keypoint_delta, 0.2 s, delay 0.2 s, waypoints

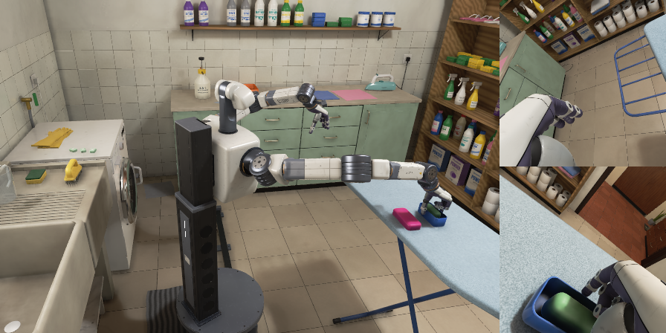R 764 811 1220, 0 100 0, 98 0 19, 45, tips 15 6 125, 15 87 126, 6 44 75, -10 40 66, -22 39 59. L 365 652 1697, 0 100 0, -80 0 -60, 96, tips 15 12 123, 21 -106 124, 4 -106 125, -13 -107 122, -28 -104 102. Base. Camera 1731, 1 46 89, 100 -2 0

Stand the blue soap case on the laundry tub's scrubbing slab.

R500505500504500501495500498t500501500i500498500m500500498r499500500l500500499 L500500500 B500500500
